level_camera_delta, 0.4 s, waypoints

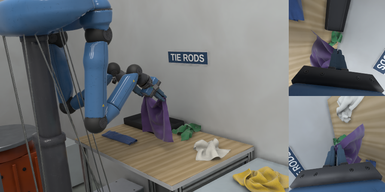R 57 384 1661, 56 71 43, -56 71 -43, 10. L -58 383 1813, 56 71 43, 56 -71 43, 2. Base. Camera 1544, -2 22 98, 100 9 0

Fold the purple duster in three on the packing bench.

R500500500500500500495 L500501500500500500498 B500500500
